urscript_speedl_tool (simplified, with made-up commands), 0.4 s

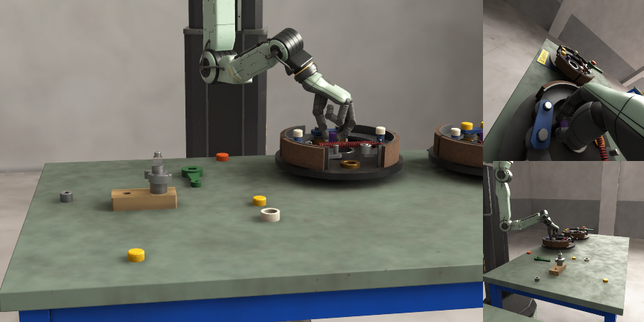R 240 444 1939, 1 100 -1, 98 -1 -19, 11, tips 19 40 148, 31 69 149, 7 71 149, -14 52 68. Base. Camera 1349, 0 26 97, 100 0 0

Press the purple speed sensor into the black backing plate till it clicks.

speedl(in_tool([-0.001, 0.000, -0.003, 0.01, 0.01, 0.00]), a=5)
rq_move(225)
set_thumb([-0.010, -0.070, 0.025])
set_index([0.007, 0.031, 0.010])
set_middle([0.000, 0.031, 0.013])
set_ring([0.000, 0.000, 0.000])
set_base([0.000, 0.000, 0.000])
